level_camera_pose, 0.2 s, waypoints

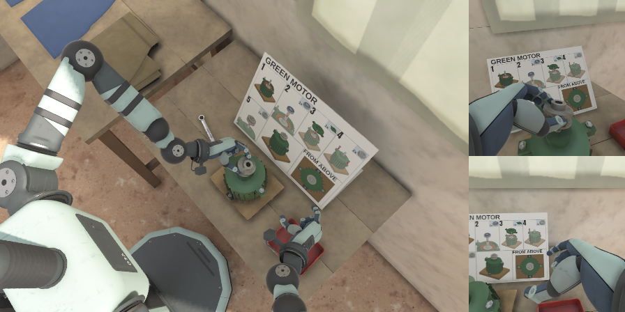R 91 903 169, -22 67 71, 96 0 29, 48, tips 12 -2 103, 12 81 104, 6 36 62, -8 34 55. L -51 947 322, 58 72 -39, -64 11 -76, 28, tips 21 -15 104, 22 -56 105, 4 -56 106, -8 -36 46. Base. Camera 1136, -7 94 34, 100 8 0
R523726292478567571596500529048t500500500i500500500m500500500r500500500 L487737331558572461436511424028t500500500i500500500m500500500r500500500 B500500500

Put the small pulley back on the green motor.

Ri500500499m500500499 L487737330557572461436511424014t493455479i495521492m500524487
